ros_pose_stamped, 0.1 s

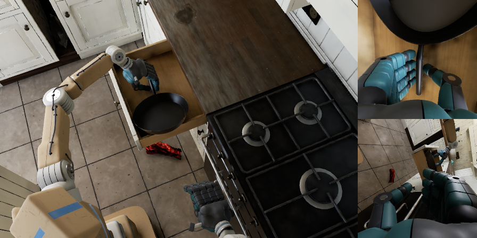R 507 38 894, -14 88 -45, 37 47 80, 26, tips 0 -28 180, 43 24 184, 14 24 184, -14 24 184, -43 24 184. L 528 664 767, 45 -26 -85, -89 -6 -45, 18, tips 0 29 180, 43 -15 184, 14 -15 184, -14 -15 184, -43 -15 184. Camera 383 -204 2164, 13 41 -90, 92 -38 -4
right_pose: {position: {x: 0.5073, y: 0.0380, z: 0.8944}, orientation: {x: -0.124, y: -0.842, z: -0.501, w: 0.159}}
right_gripper: {position: 0.0262}
right_thumb: {thumb_x: 0.0000, thumb_y: -0.0278, thumb_z: 0.1802}
right_index: {index_x: 0.0427, index_y: 0.0242, index_z: 0.1837}
right_middle: {middle_x: 0.0142, middle_y: 0.0242, middle_z: 0.1837}
right_ring: {ring_x: -0.0142, ring_y: 0.0242, ring_z: 0.1837}
right_little: {little_x: -0.0427, little_y: 0.0242, little_z: 0.1837}
left_pose: {position: {x: 0.5281, y: 0.6640, z: 0.7666}, orientation: {x: -0.680, y: 0.682, z: -0.261, w: 0.068}}
left_gripper: {position: 0.0184}
left_thumb: {thumb_x: 0.0000, thumb_y: 0.0291, thumb_z: 0.1804}
left_index: {index_x: 0.0427, index_y: -0.0152, index_z: 0.1841}
left_middle: {middle_x: 0.0142, middle_y: -0.0151, middle_z: 0.1841}
left_ring: {ring_x: -0.0142, ring_y: -0.0152, ring_z: 0.1841}
left_little: {little_x: -0.0427, little_y: -0.0152, little_z: 0.1841}

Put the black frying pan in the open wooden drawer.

right_pose: {position: {x: 0.5072, y: 0.0382, z: 0.8944}, orientation: {x: -0.124, y: -0.842, z: -0.501, w: 0.159}}
right_thumb: {thumb_x: 0.0000, thumb_y: -0.0276, thumb_z: 0.1803}
right_index: {index_x: 0.0427, index_y: 0.0243, index_z: 0.1836}
right_middle: {middle_x: 0.0142, middle_y: 0.0243, middle_z: 0.1836}
right_ring: {ring_x: -0.0142, ring_y: 0.0243, ring_z: 0.1836}
right_little: {little_x: -0.0427, little_y: 0.0243, little_z: 0.1836}
left_pose: {position: {x: 0.5275, y: 0.6631, z: 0.7651}, orientation: {x: -0.680, y: 0.682, z: -0.260, w: 0.067}}
left_gripper: {position: 0.0005}
left_thumb: {thumb_x: 0.0000, thumb_y: 0.0100, thumb_z: 0.1734}
left_index: {index_x: 0.0427, index_y: -0.0054, index_z: 0.1804}
left_middle: {middle_x: 0.0142, middle_y: -0.0054, middle_z: 0.1804}
left_ring: {ring_x: -0.0142, ring_y: -0.0054, ring_z: 0.1804}
left_little: {little_x: -0.0427, little_y: -0.0054, little_z: 0.1804}
